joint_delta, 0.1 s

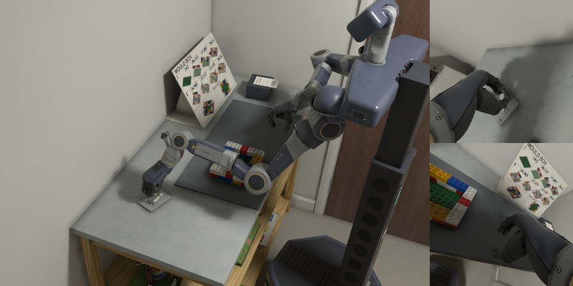R joints 26 67 -104 128 27 -100 99, 350 -45 111, 0 1 -100, 100 0 0, 40, tips 15 20 124, 24 75 126, 6 74 125, -10 40 66, -21 39 60. L joints 39 44 -33 60 -7 -75 54, 583 484 28, 0 0 -100, -45 -89 0, 7, tips 16 -35 124, 23 -56 125, 6 -59 125, -10 -40 62, -21 -39 56. Torso joints 603. Base. Camera -300 1441 1269, 43 -66 -62, -83 -56 3

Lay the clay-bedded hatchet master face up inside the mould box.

R500500500500500500500501t500500500i500500500m500500500r500500500l501500500 L501502502505502494497493t502483494i498507497m500508497r500500497l500500498
